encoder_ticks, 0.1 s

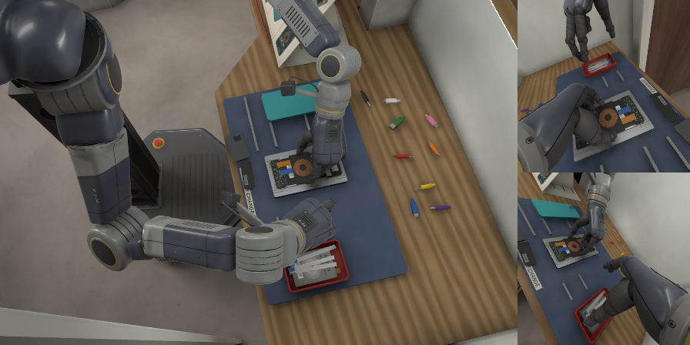R joints 86 38 -56 99 66 -95 -50, 403 -375 118, 0 0 -100, 77 64 0, 96, tips 15 -12 123, 24 105 124, 6 106 125, -10 41 65, -21 39 60. L joints -12 64 -80 45 102 -54 -31, 429 -213 42, -34 -6 -94, -17 98 0, 37, tips 16 -11 124, 15 -82 125, 6 -43 73, -10 -41 63, -21 -39 59. Torso joints 647. Base. Camera 342 -577 920, -2 37 -93, 100 -5 -4
3029,2477,1411,3173,2801,965,1482,96,15,-12,123,24,105,124,6,106,125,-10,41,65,-21,39,60,1911,2778,1136,2561,3204,1437,1690,37,16,-11,124,15,-82,125,6,-43,73,-10,-41,63,-21,-39,59,647,0,0,2048

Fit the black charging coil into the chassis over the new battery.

3030,2476,1411,3174,2801,965,1482,96,15,-11,123,24,105,125,6,107,125,-10,41,66,-21,39,60,1916,2782,1134,2571,3200,1435,1699,42,14,-9,124,13,-86,125,6,-44,75,-10,-41,64,-21,-39,60,647,0,0,2048
